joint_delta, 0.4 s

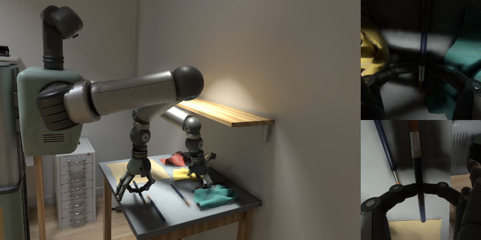R joints 108 22 -122 135 -60 -5 18, 338 -104 50, 0 0 -100, -100 2 0, 4, tips 0 -13 129, 23 77 145, 0 9 130, -23 77 145. L joints 87 -12 -113 51 -67 -10 -110, 665 -64 11, 36 9 -93, 9 -99 -6, 22, tips 0 21 129, 23 -103 129, 0 -19 131, -23 -103 129. Torso joints 700. Base. Camera 72 -996 560, 42 88 -22, 91 -42 7

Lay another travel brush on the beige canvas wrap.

R500500500500500500500496t500503499i500501500m500493496r500501500 L491493495479506508489499t500499500i500501500m500499500r500500500 B500500500
